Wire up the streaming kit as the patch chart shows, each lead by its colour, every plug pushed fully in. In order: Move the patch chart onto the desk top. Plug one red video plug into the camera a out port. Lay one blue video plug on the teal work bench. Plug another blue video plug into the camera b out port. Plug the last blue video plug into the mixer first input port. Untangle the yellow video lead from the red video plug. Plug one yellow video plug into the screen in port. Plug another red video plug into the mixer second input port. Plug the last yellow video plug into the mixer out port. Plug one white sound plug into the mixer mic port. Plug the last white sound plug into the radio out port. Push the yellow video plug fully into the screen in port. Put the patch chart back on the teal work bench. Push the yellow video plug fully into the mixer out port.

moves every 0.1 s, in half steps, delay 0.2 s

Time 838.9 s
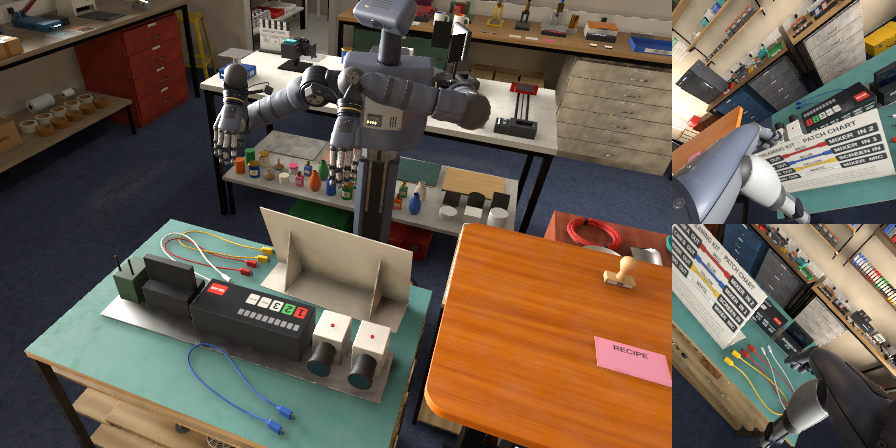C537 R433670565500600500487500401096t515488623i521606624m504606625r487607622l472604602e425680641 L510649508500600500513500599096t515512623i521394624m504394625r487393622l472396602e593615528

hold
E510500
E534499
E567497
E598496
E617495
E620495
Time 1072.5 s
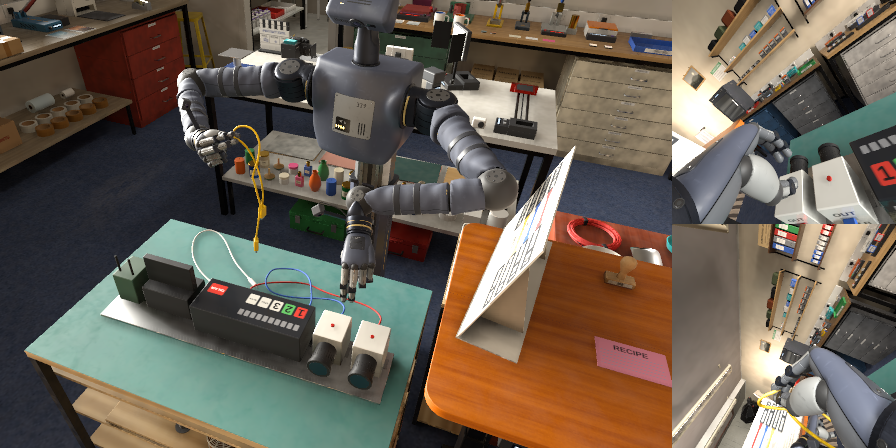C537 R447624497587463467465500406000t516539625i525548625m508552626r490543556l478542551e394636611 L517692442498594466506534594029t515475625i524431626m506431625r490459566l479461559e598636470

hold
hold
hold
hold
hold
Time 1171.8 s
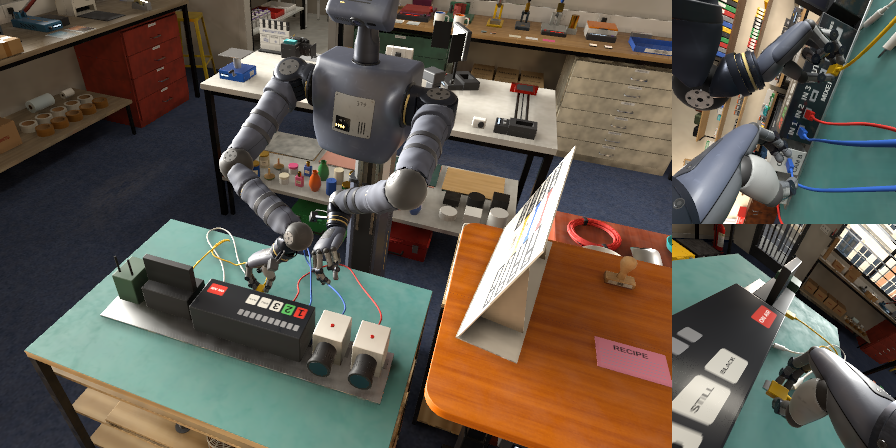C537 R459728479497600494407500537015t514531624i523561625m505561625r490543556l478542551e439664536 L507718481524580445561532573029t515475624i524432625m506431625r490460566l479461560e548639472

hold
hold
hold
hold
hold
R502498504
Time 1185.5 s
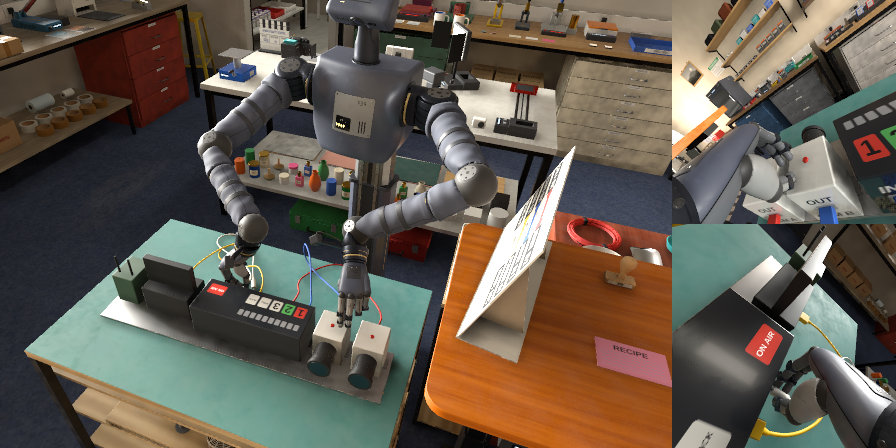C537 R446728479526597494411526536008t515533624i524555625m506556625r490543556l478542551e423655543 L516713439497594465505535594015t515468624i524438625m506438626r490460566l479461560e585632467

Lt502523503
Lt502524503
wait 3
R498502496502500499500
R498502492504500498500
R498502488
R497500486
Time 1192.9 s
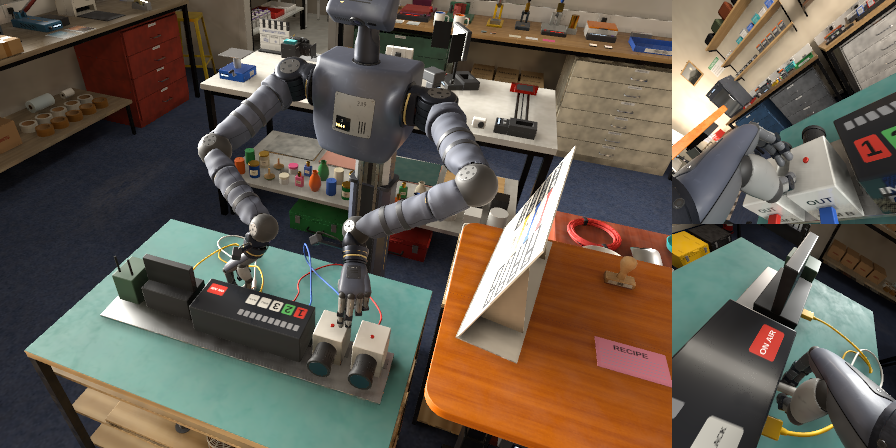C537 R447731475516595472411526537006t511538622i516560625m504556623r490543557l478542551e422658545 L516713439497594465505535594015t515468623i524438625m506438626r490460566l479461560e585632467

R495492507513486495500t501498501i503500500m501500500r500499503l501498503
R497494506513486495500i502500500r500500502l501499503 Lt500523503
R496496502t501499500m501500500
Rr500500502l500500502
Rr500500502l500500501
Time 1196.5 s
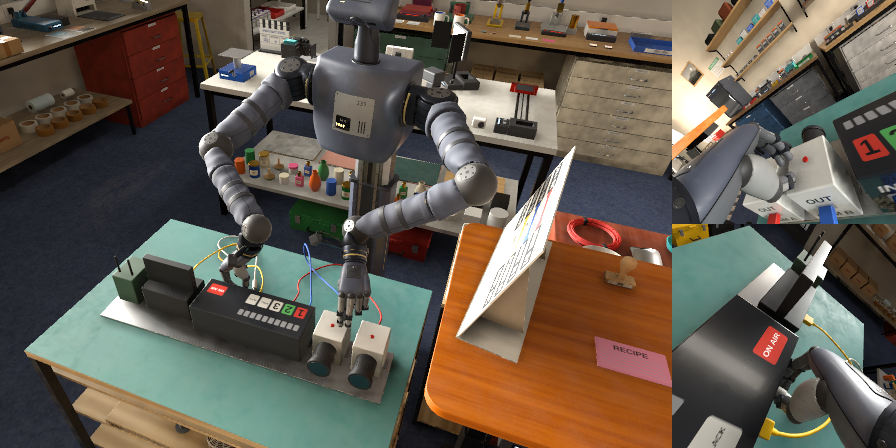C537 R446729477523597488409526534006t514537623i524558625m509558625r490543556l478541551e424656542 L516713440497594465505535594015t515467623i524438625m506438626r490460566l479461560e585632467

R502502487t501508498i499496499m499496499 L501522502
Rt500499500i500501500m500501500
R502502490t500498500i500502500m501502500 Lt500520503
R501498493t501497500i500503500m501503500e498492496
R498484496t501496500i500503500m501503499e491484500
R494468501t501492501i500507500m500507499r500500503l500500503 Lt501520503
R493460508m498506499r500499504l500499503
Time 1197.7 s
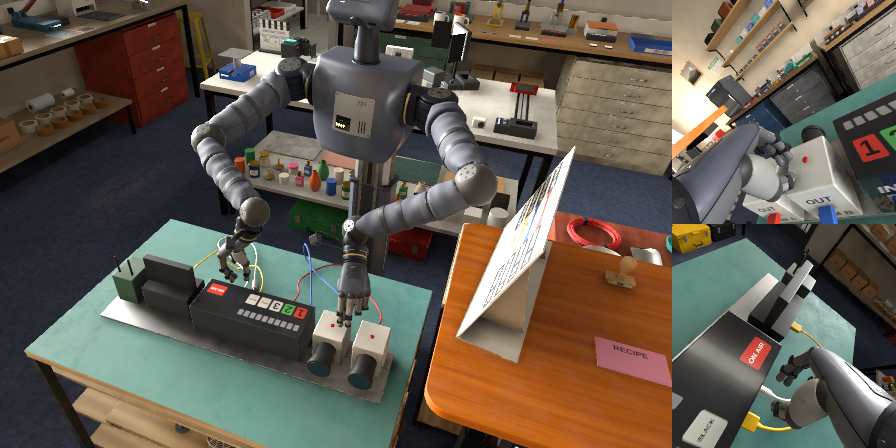C537 R446717481523596486409526533026t514527624i524567626m507568625r490541562l479540556e418651546 L516713440497594465505535594015t515467624i524438625m506438626r490460566l479461560e585632467

R511500571506474515500e478488523
R511522571509464520500r500499501l500500501e485500519 Lt501519503
R511536571510460522500r500499501e491506514
R508542566510462522500r500499501
R506550549507470517500l501500501
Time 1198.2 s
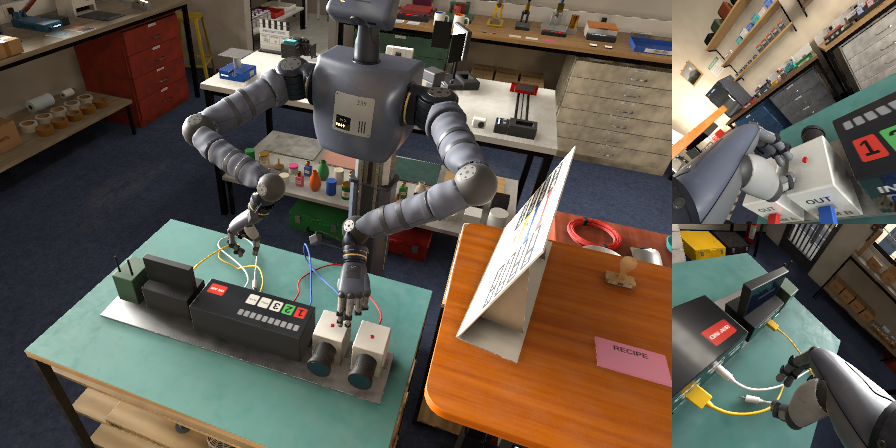C537 R449712500513599493402514515025t515527624i524567626m507568625r490541565l478540558e411648553 L516713440497594465505535594015t514467624i524438625m506438626r490460566l479461560e585632467

R504556529506482511500
R502554512503492505500 Lt501520503
R501544502501496502500
R499524498
R498508496
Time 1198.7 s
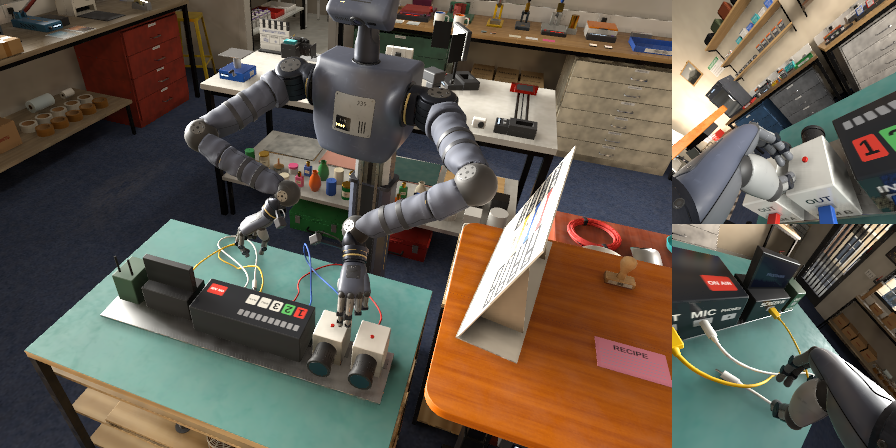C537 R450726513500600500400500492025t515527624i524567626m507568625r490540566l479540560e412653555 L516713440497594466505535594014t514467624i524438625m506438626r490460566l479461560e585632467

hold
hold
R500518496
R498534496e506510499
R499542498e508514498
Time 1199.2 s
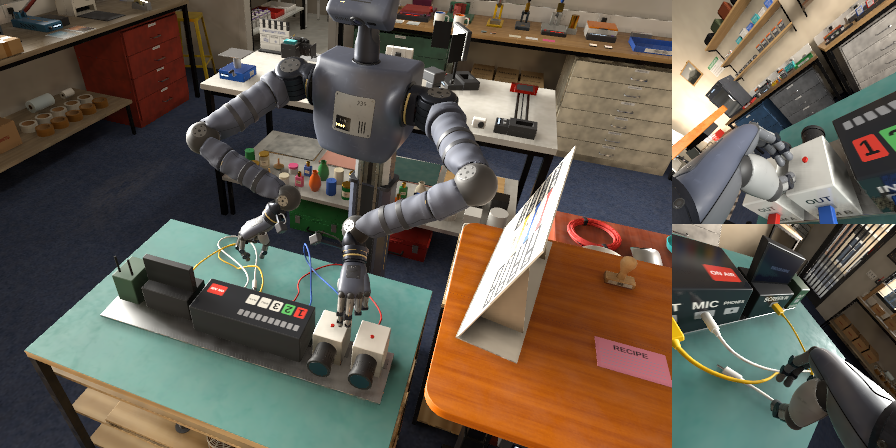C537 R450728513500600500400500491025t515527624i524567626m507568625r490540566l479540560e412655555 L516713440497594466505535594015t514467624i524438625m506438626r490460566l479461560e585632467

R500540496497500499500e509516500 Lt502520503
R502532490
R502520483 Lt502521503
R500510475
R500504470
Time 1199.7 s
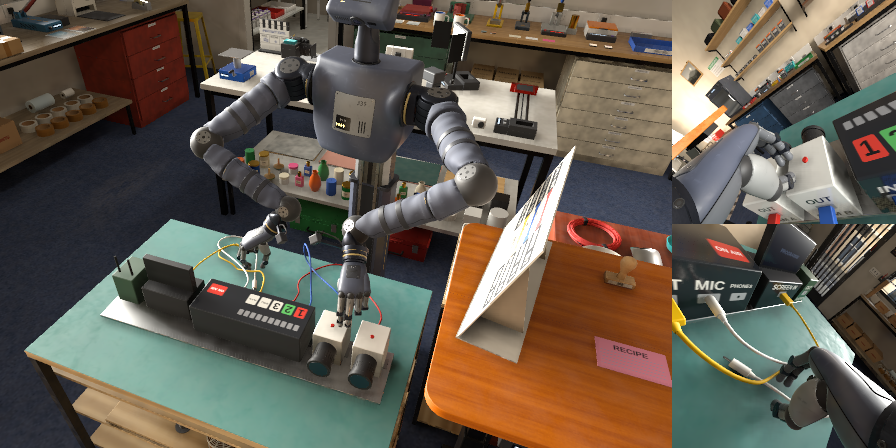C537 R451738513500600499400500492025t515527624i524567626m507568625r490540566l479540560e414659555 L516713440497594465505535594015t514467624i524438625m506438626r490460566l479461560e585632467

R501502468 L503524501
R503502467
R503502467
R504502469i501501499
R501502468
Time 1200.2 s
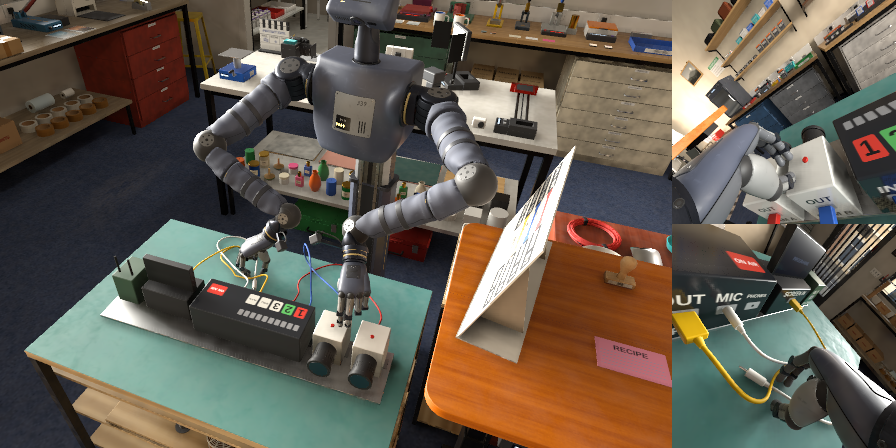C537 R451739506500600499400500492025t515527624i523567626m507568625r490540566l479540560e417659551 L516713440497594465505535594015t515467624i524438625m506438626r490460566l479461560e585632467

R501502468 Lt501521503
R502502470i500501500
R502504474i500502500e512496484
R502504478t501505499i499499500m499498499r500500499l500500499
R502506483t501510498i499496500m499496499r500500497l500500497
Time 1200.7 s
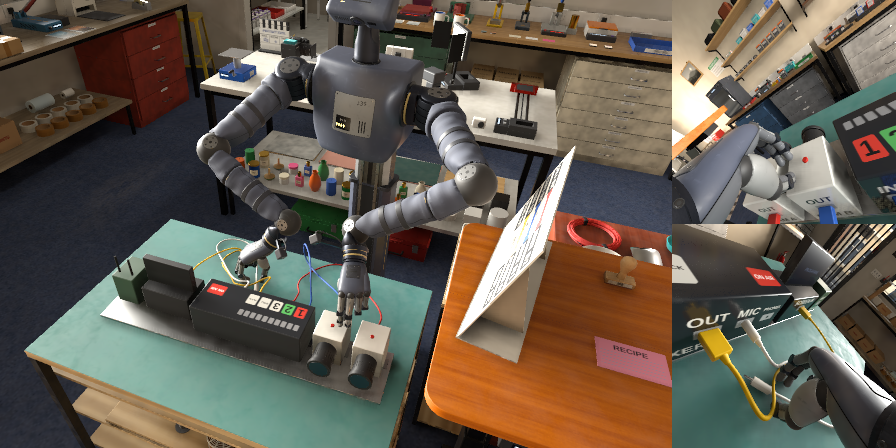C537 R451739498500600499400500492026t515527624i524568625m507567625r490540566l479540560e421660548 L516713440497594465505535594015t514467624i524438625m506438626r490460566l479461560e585632467

R501506488t502514497i499494499m499494498
Rr500500497 Lt501522502
Rt501504499r500500497l501500498
Rt500498501i501499500m500500501l501501498
Rt500495502i501500501r500500497l500500498
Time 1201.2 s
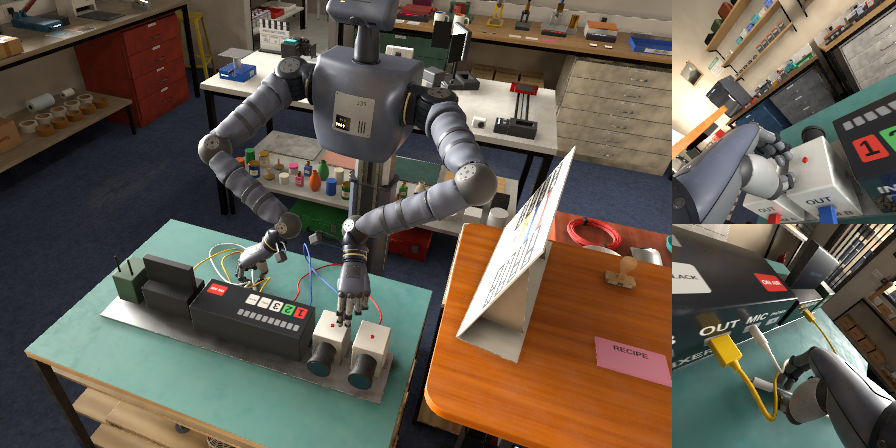C537 R452739495500600498400500492008t516540621i522565624m506562623r490540562l479540557e422659546 L516713440497594465505535594015t514467624i524438625m506438626r490460566l479461560e585632467

Rt500494502m501502502r500501498l500500498
Rm501501501l500500499
Rt500497501m500500501r499501500
Rt500498501r499501502l500500501
Rl500500502
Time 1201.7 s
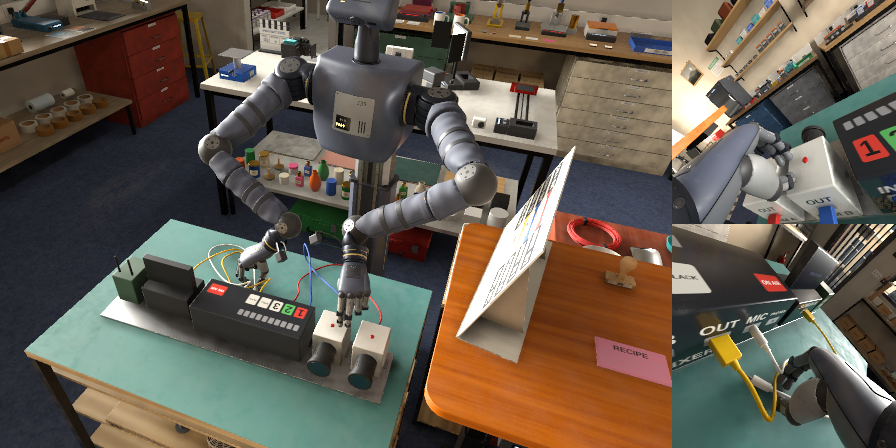C537 R452739495500600498400500492014t515534623i523564625m506562624r491541559l479540554e422659546 L516713440497594465505535594015t514468624i524438625m506438626r490460566l479461560e585632467

Rt500501500i500499500m500499500r500500503l500500502
R504506498t501505498i500496499m500497499r500500501l500500501
R505506497t501507498m500496499r500501497l500501498
Rr500500497
Rr500501497
Ri500497500r500501497l500501498 Lt501522502
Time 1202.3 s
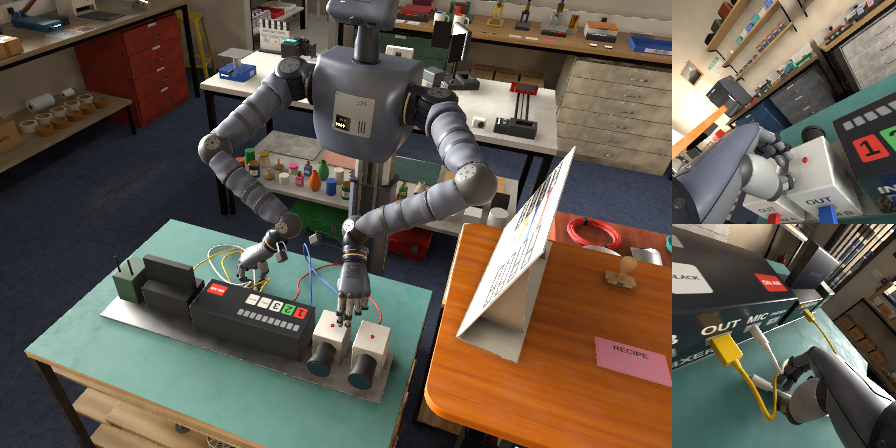C537 R452739495500600498400500492009t515537622i523563624m506560624r490541561l478540556e422659546 L516713440497594465505535594015t514468624i524438625m506438626r490460566l479461560e585632467

Rm500499500
Rt500502500i500497500l500501498
Ri500497499m500498499r500501499
Rt500503499i500497499r500501499
R501504502i500497499m500498499
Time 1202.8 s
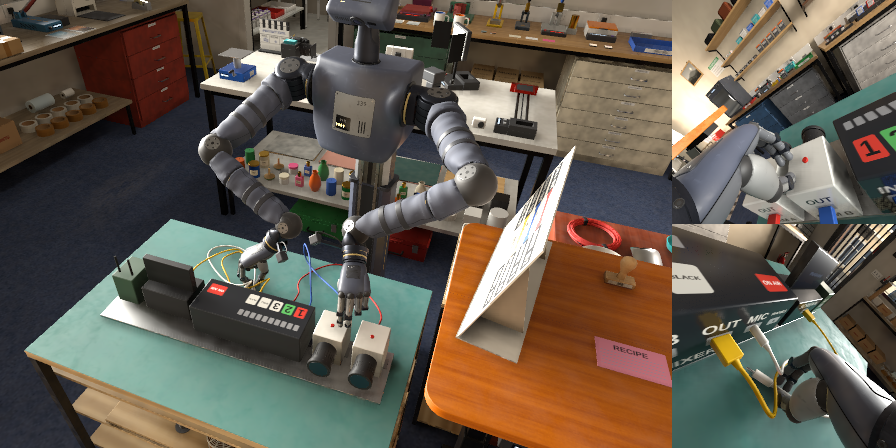C537 R452739495500600498400500492005t515540622i523561625m506558624r490543557l478542552e422659546 L516713439497594465505535594015t514468624i524438625m506438626r490460566l479461560e585632467

R499504514
R496504527 Lt501521503
R496502531i500498500
R498502530502496499500
R503502526502494499500
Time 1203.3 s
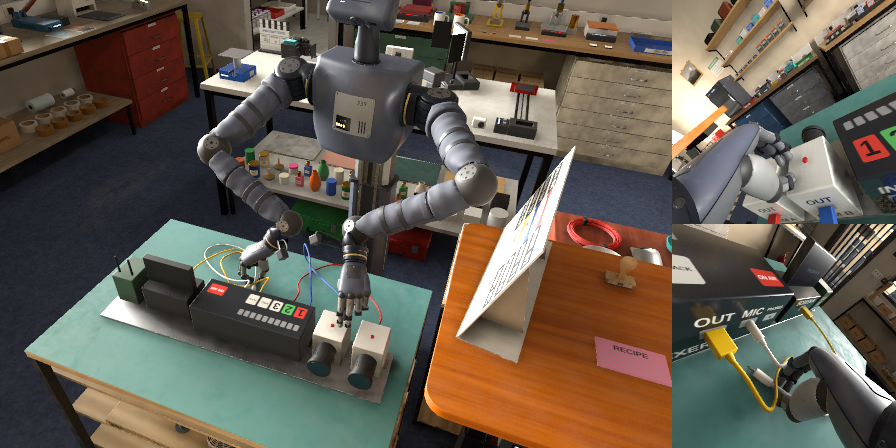C537 R452739498500600498400500491003t515541622i523559624m506558624r490543556l478542551e421660547 L516713439497594465505535594015t515468624i524438625m506438626r490460566l479461560e585632467

R508502523501492502500e492496506 Lt501520503
R514502522501488502500m500498500e495496503
R519502519500484500500e496498502
R523502517502480499500t500502500
R525502514502480499500
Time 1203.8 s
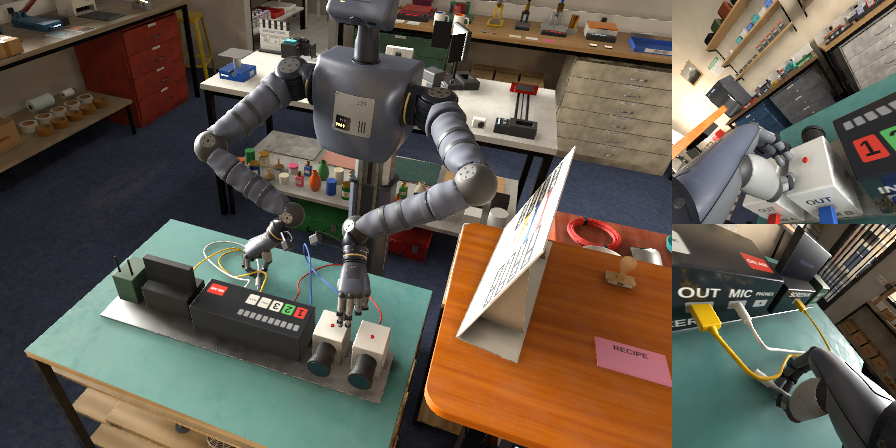C537 R454739507500600499401500484003t515541622i523559624m506558624r490543556l478542551e418659550 L516713440497594465505535594015t515468624i524438625m506438626r490460566l479461560e585632467

R524502512500480500500
R521502509500484500500
R512502505502492499500t500503499
Rt500501500i500499500
Rt500499500m500499500r500499501l501499501
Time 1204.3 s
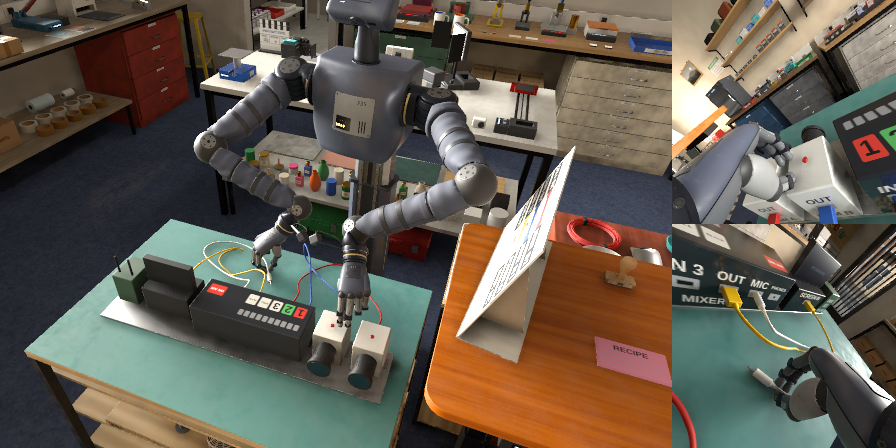C537 R460739511500600499405500468003t515540623i523559624m506557624r490543556l478542551e418659550 L516713440497594466505535594015t515467624i524438625m506438626r490460566l479461560e585632467

R498502496500500500500r500499502
hold
Rt500501500l501499501
Rt500501500i500501500r500500501
R500500496t500496501i500503501m500503500r500499502l500500502
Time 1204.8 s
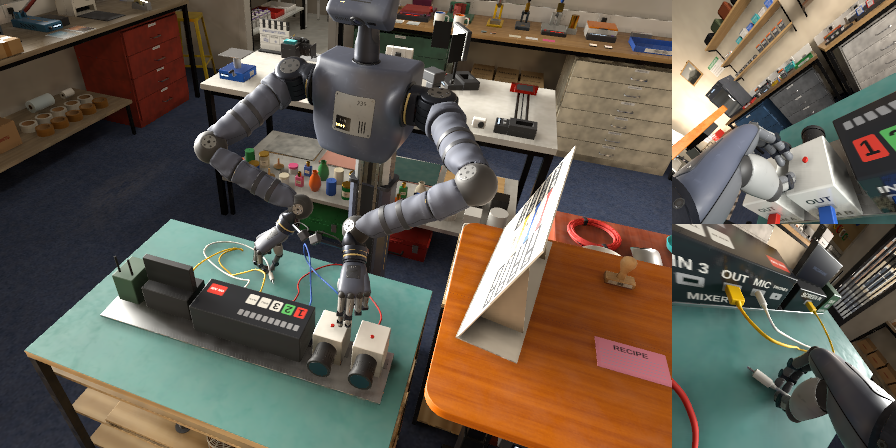C537 R461739512501600499406500466003t516539623i523558624m506557624r490542558l478541552e418659551 L516713440497594465505535594015t515468624i524438625m506438626r490460566l479461560e585632467

Rt500490502i500507501m500508501r500499505l500499503
Rt499486502i500509501m500511501
Rr500500504l501498504
Rt500493500
R499500494t500496500r500500502
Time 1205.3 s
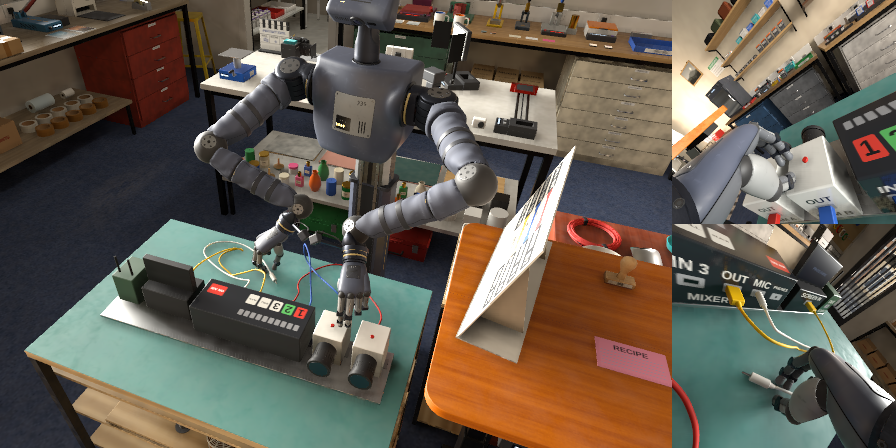C537 R461739511501600499406500466017t515532624i523564625m506564625r490541562l478540555e418659550 L516713440497594465505535594015t515468624i524438625m506438626r490460566l479461560e585632467

R501498488l500500502
R505496479497502499500t500499500r500499501
R506498474497504499500r500499501
R507502471497504499500t500501500
R508504473
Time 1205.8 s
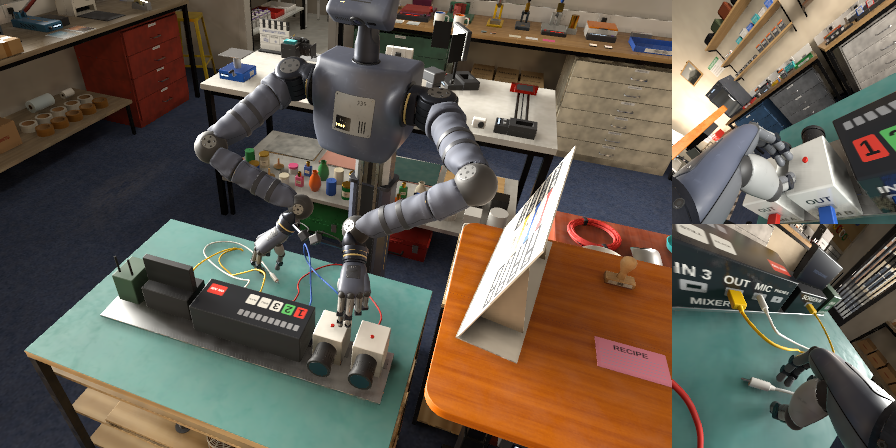C537 R462738510501600499406500466029t515525625i523568626m506568626r490541565l479539559e419659550 L516713440497594465505535594015t515468624i524438625m506438626r490460566l479461560e585632467

R504506478499502498500
R501508486499502498500e507498492
R501510493i501500500
hold
hold
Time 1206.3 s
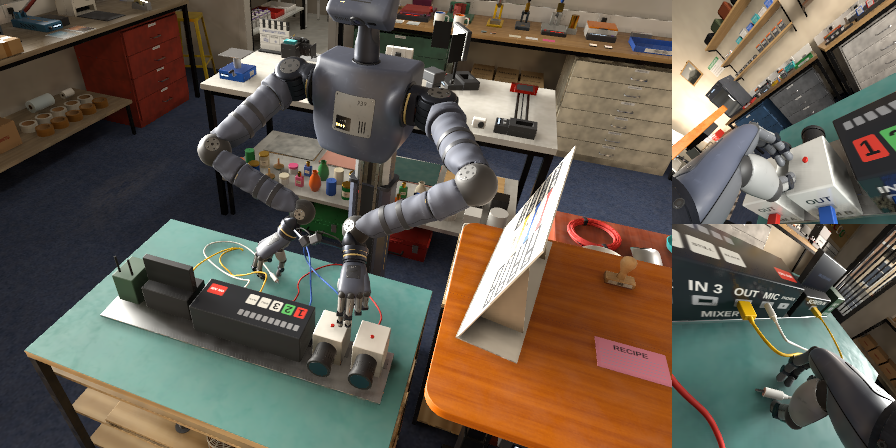C537 R463739504502600496405500470028t515525625i523568626m506568625r490540566l479539560e421660547 L516713440497594465505535594015t515468624i524438625m506438626r490460566l479461560e585632467

R503504496500488500500
R504502495500478500500
R506502494503474501500m501500500
R505504493503472501500
R505504493502474499500 Lt502521503
